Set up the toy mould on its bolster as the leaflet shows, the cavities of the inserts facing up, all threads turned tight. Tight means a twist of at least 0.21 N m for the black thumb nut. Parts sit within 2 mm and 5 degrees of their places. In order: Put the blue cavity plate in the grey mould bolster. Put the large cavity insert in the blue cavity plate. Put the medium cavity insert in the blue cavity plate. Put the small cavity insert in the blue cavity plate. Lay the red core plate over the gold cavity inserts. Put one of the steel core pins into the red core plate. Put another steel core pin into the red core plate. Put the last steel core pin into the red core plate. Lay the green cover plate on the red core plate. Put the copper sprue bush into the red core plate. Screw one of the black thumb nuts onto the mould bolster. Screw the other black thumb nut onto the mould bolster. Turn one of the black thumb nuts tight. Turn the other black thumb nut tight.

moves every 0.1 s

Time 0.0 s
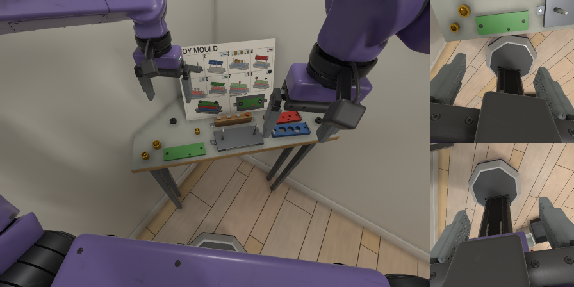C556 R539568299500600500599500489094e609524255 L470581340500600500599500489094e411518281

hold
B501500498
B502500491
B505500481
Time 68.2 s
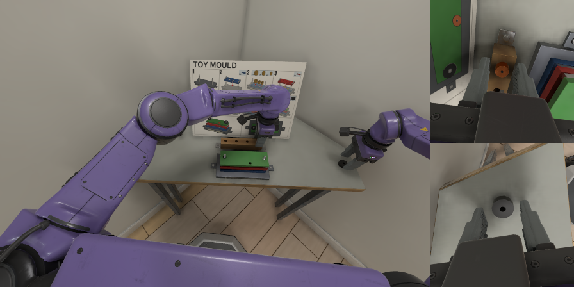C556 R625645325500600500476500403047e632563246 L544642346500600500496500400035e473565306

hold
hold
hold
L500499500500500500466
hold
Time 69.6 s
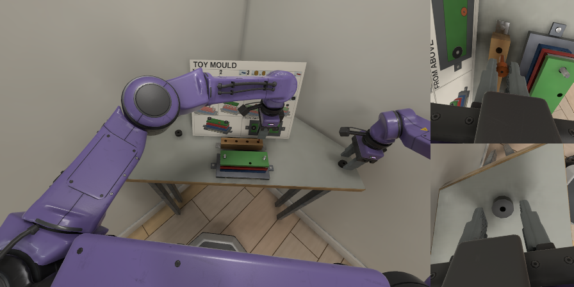C556 R625645325500600500476500403047e632563246 L543628344500600500496500400017e471556306

L480470456500500501500e465459500
L476473448e463459497
L474480443e465462495
L475488444
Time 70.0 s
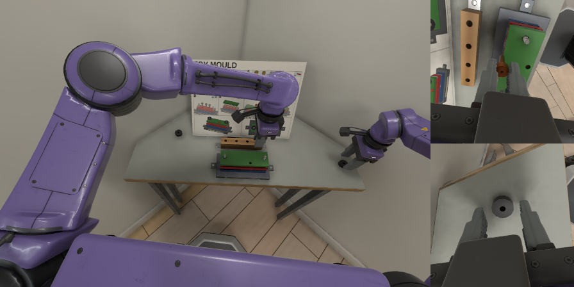C556 R625645325500600500476500403047e632563246 L536619328500600501496501400017e459543306

L480501455
L487510470
L493513484
L497510493
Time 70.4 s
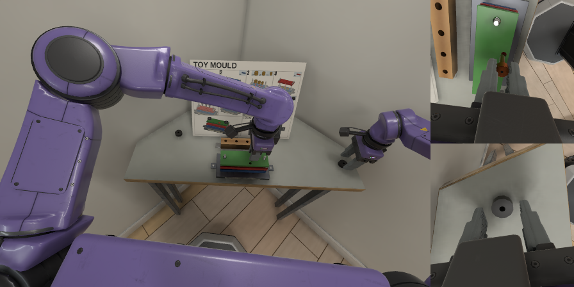C556 R625645325500600500476500403047e632563246 L532622318500600500496500400017e454537304

hold
L499502498
hold
hold
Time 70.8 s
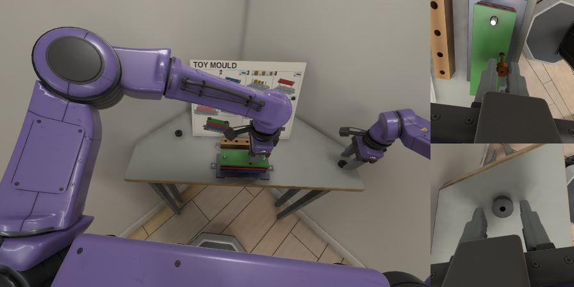C556 R625645325500600500476500403047e632563246 L531623317500600500496500400017e454538304

hold
L499501501
L499503501500500499500
L499505501
L499508500
L500515500
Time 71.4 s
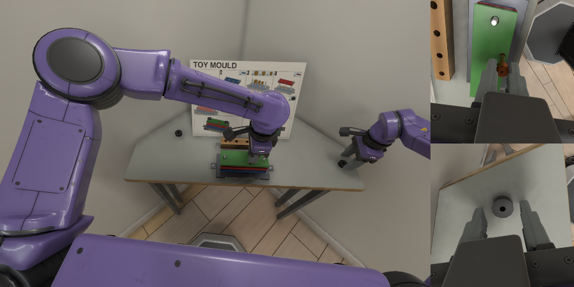C556 R625645325500600500476500403047e632563246 L531624318500600500496500400017e454538305

L500521500
L500523500e504512505
L500521500e503512505
L500514500
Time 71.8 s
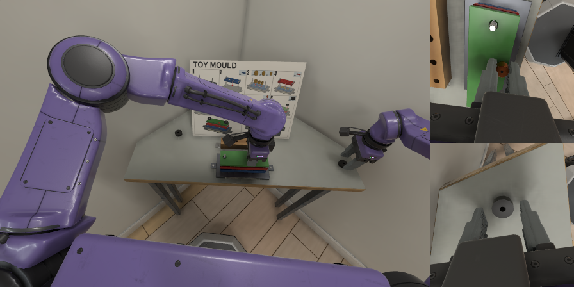C556 R625645325500600500476500403047e632563246 L531631318500600500496500400017e455541306

hold
hold
hold
R500506500500503500500
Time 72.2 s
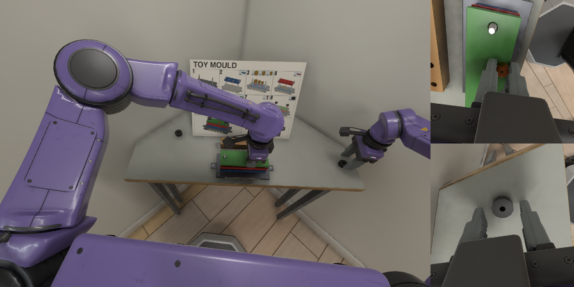C556 R625645325500600500476500403047e632563246 L531632318500600500496500400017e455542307

R500512500500506500500
R500516500500508500500
R500516499501508500500
R500511500
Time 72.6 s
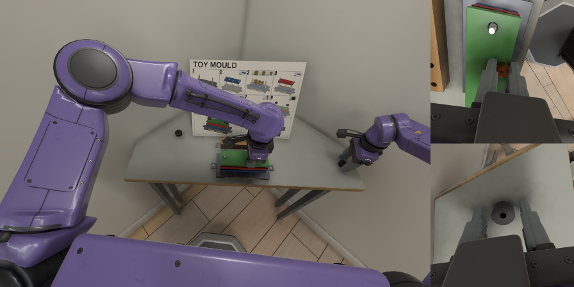C556 R625650325500600500468500405047e632564247 L531632318500600500496500400017e455542307

hold
hold
hold
R500500500500500500460 L500500500500500500517
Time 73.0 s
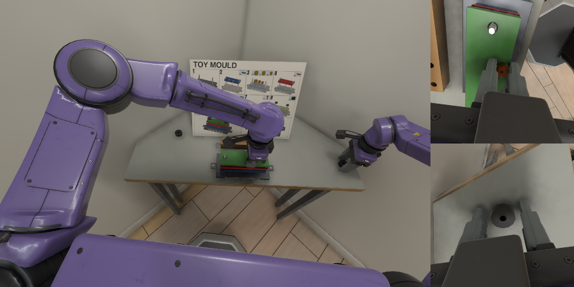C556 R626651325500600501467501406047e632564247 L531632318500600500496500400017e455542307

R500500500500500500460
R500500500500500500460
R500500499500500500490
R499498499500501500490 L499498500
R494488499500506500490 L498490500
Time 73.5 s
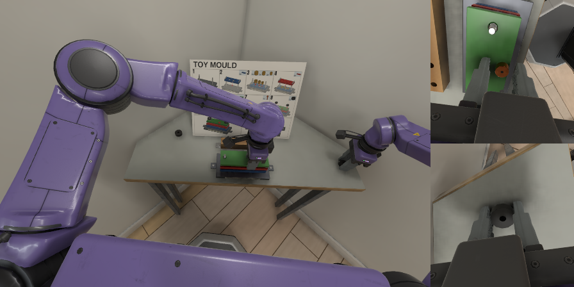C556 R625651324500600501466501406030e632564247 L531632318500600500496500400034e455542307

R487476500500513500500 L495482502500501500500
R472468500500528500500 L483479510500502500503
R458467499499543500500 L469482519500503500500
R447471498499553500500 L455489529500504500500e457499505
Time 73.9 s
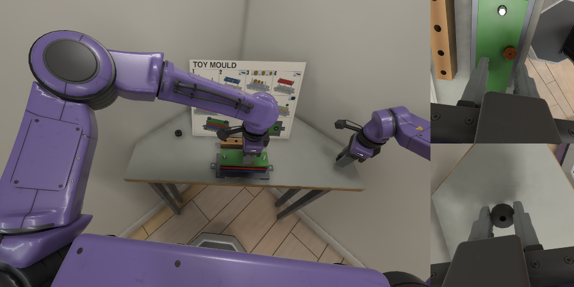C556 R616641325500600501438501421030e632562246 L525626321500600500494500400037e450539306

R443476498499558500500 L447494534500505500500e451503505
R443480498500559500500 L442500536500506500500e450508505
R443482498500559500500 L442502537500506500504e451508502
R444484498500559500500 L442505537500506501500e453511500
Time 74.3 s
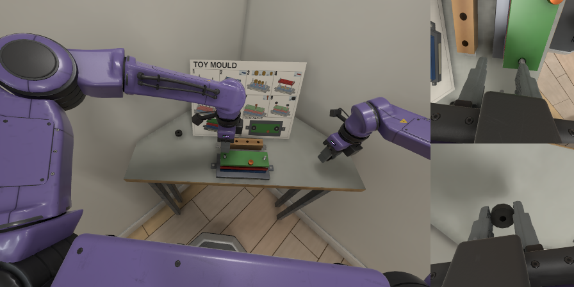C556 R598634324501600500403501475030e631559249 L507626333501600500487500401041e434541307

R443485498500560500500 L442506537500506501500e457513499
R443487498500560501500 L442509537500505501500e458515497
R442487498500560501500 L442510537500505500503
R443488497500560501500 L442511536500505500500
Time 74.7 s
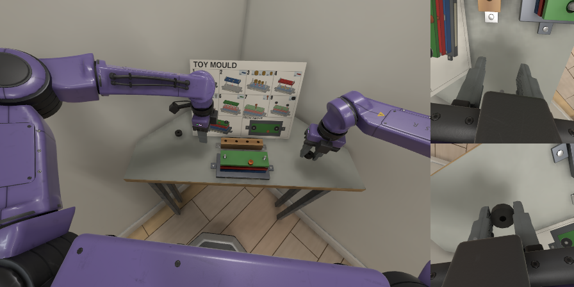C556 R580630323501600500409501541030e627555256 L489628345501600500481500402044e420545307

R443489497500560500500 L443513536500506500500
R443490497500560500500 L443516536500506501500e471519495
R443491498500559500500 L444518535501506501503e474521496
R443493498501559500500 L447524533501505501500
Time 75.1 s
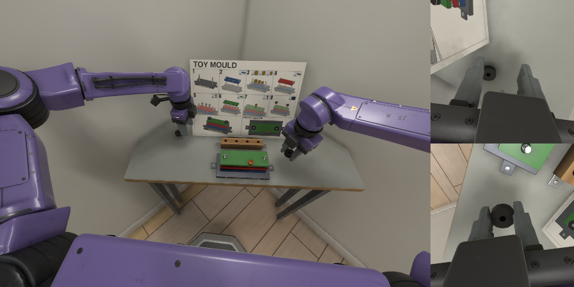C556 R561627322501600499454501589030e621552266 L470633357500600500474500403047e410551305

R445495498501558500500 L454528529501504500500
R453498498501550501500 L468530520
R463501499500539501500 L482528511
R477503499500525501500 L494521505
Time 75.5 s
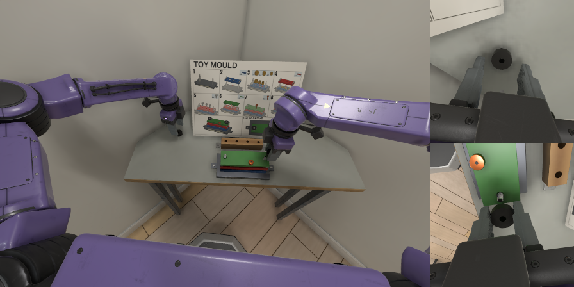C556 R546626322501600500506500600030e614551275 L460643363501600500472500404047e407558305

R488503499500515501500 L499512501
R495501499 L501506500
hold
hold
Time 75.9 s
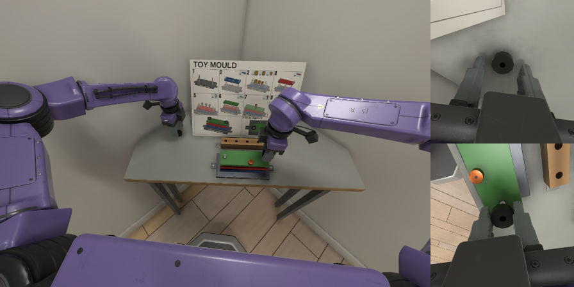C556 R544627322500600500515500599030e612552278 L460645363500600500472501404047e407559306

hold
hold
R500502501500500499500
R500503501 L500499500
R500506500
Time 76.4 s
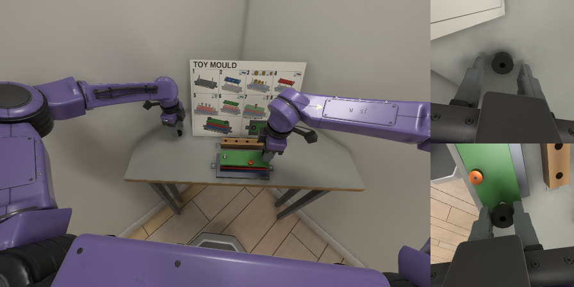C556 R544627322501600500515500599030e612552278 L460645363500600500472501404047e407559306

R500508500
R500511500
R500512500
R500509500
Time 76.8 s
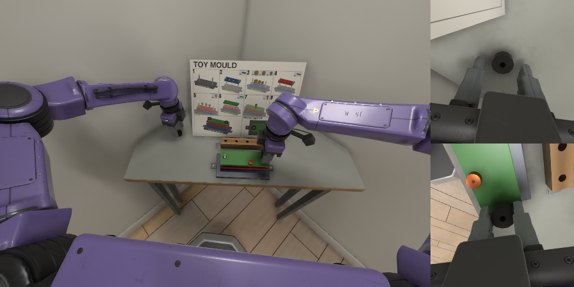C556 R544631322501600500515500599030e612553279 L460645363500600500472501404047e407559306

hold
hold
L500506500499502500500
L500511500499503500500
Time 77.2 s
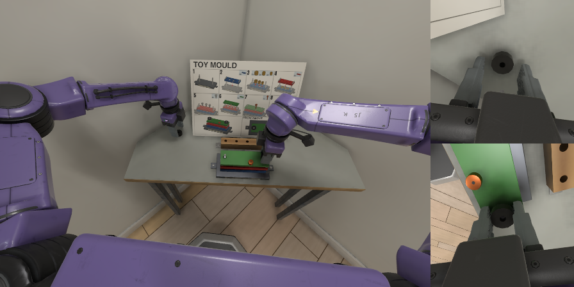C556 R544631322501600500515500599030e612553279 L460646363501600500471500404047e407559306

L501515500499504501500
L501515499500504501500
L501511500e501508502
L500506500500502500500
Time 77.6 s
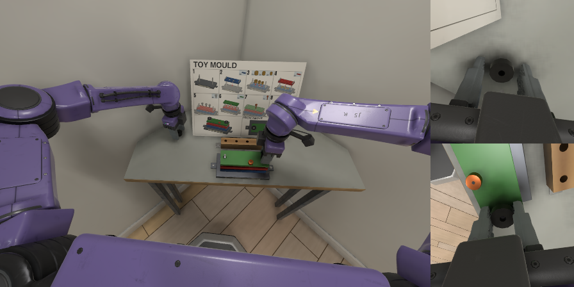C556 R544631322501600500515500599030e612553279 L460650363500600500467500406047e408561307

hold
hold
hold
L500500500500500500460
L500500500500500500460
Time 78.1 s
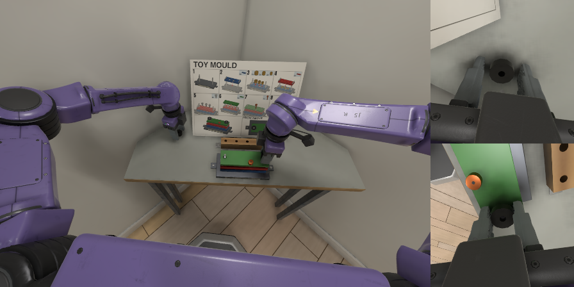C556 R544631322501600500515500599030e612553279 L460651363500600500466499406047e408562307

L500500500500500500460
L500500501500500500490
L501494500500499500490
L502485499500497500490
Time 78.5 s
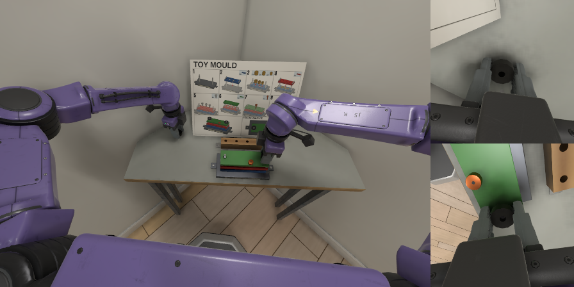C556 R544631322501600500515500599030e612553279 L460650363500600500467500406030e408562307

L509476493500488500500
L519473485500474500500
L530472477500460500500e509472497
L536474471500450500500e515469498
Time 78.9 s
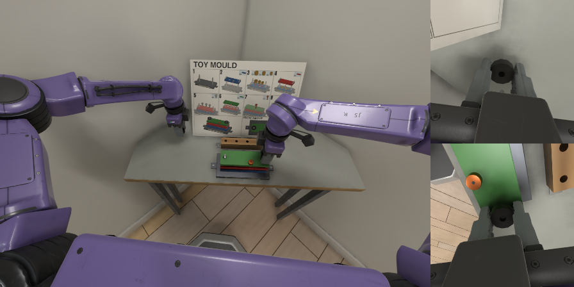C556 R544631322501600500515500599030e612553279 L466641358500600500496500400030e408555306

L540476469499445500500e520467498
L540478468499443500500e524465497
L541479468499443500500e528464496
L540480467499443500500e531463493
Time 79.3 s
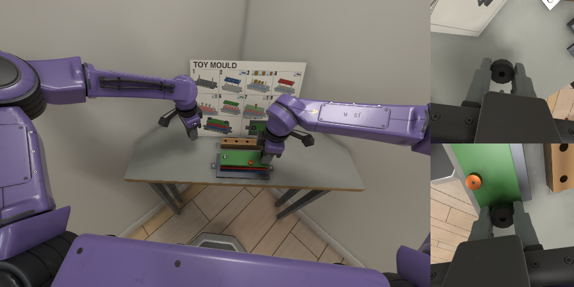C556 R544631322501600500515500599030e612553279 L479634348500600500556500417030e416545305

L540481467499443500500e535463491
L540482467499443499500e538463488
L541483468500443500500e540465486
L541485468500443500500
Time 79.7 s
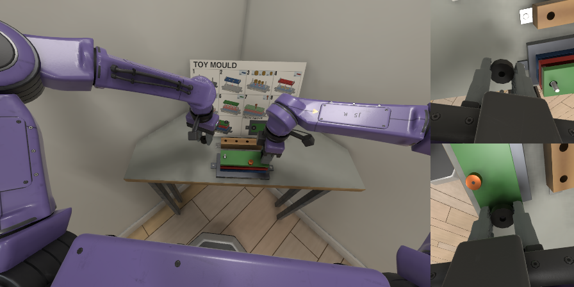C556 R544631322501600500515500599030e612553279 L492628337500600500594500466030e428532302

L541487468500443500500
L540489468500443499500
L536494471500448499500e543478479
L528501477499458499500
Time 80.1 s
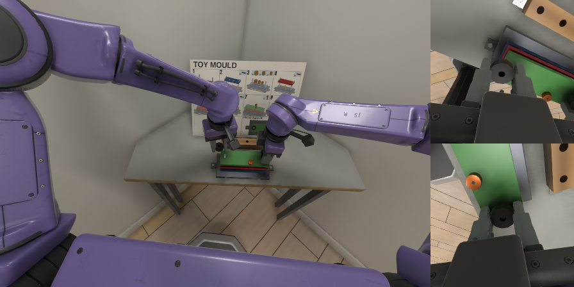C556 R544631322501600500515500599030e612553279 L505625327500600501596500527030e443522295

L520505485499471500500
L512505492499483500500
L506503496500492500500
hold
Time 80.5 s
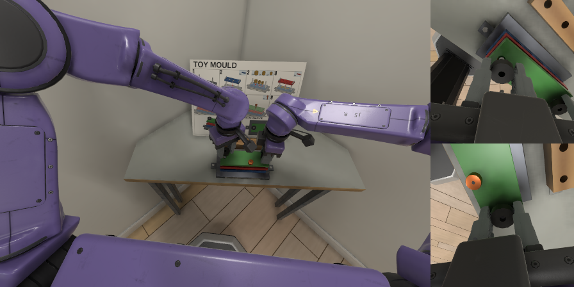C556 R544631322501600500515500599030e612553279 L509626324500600500589500546030e450521292

hold
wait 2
L500502500
L500504500
L500507500
